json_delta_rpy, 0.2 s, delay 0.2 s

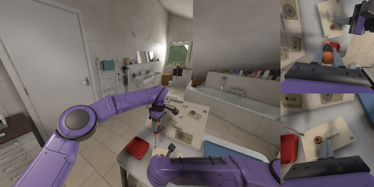R 489 -42 56, 65 -21 -73, -31 -95 0, 0. L 570 27 211, 0 0 -100, -90 44 0, 29. Base. Camera 138 21 590, 90 21 -38, 23 -97 0

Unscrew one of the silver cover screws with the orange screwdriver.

{"left": {"position": {"x": 0.2, "y": -1.4, "z": -0.4}, "rotation": {"roll": 0.1, "pitch": 0.3, "yaw": 23.5}, "grip": 0.00}}
